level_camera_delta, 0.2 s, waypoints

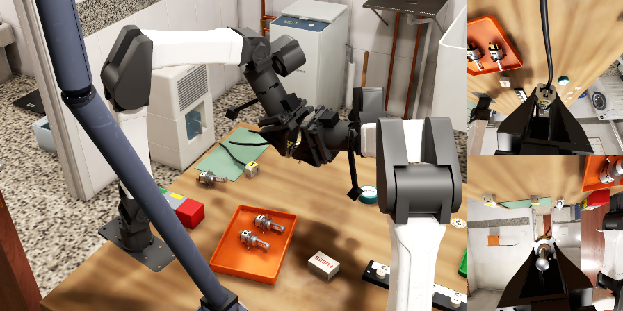R 114 636 921, -74 31 59, -58 13 -80, 32. L 84 638 944, 46 85 -24, 65 -14 74, 32. Camera 779, -3 57 82, 100 5 0

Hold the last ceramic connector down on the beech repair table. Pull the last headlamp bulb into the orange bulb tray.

R501501501500501500490 L501501501500499500490
